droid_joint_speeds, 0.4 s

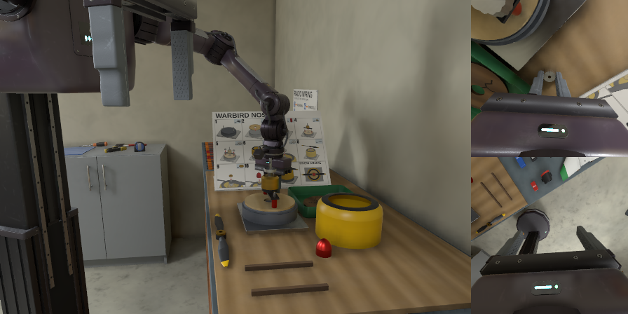R joints -22 134 26 119 -64 32 145, 420 -291 370, 0 0 -100, 0 -100 0, 110. L joints 73 68 -113 88 -51 -5 -5, 401 422 33, 0 0 -100, -91 41 1, 24. Torso joints 903. Base. Camera 592 -578 374, -29 93 -21, 95 30 -1

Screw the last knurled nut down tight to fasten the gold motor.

[0.02, 0.00, 0.00, 0.00, -0.01, 0.01, -0.01, 0.00, 0.24, 0.17, 0.04, 0.27, -0.25, -0.03, 0.27, 0.91, -0.006, 0.000, 0.000, 0.000]
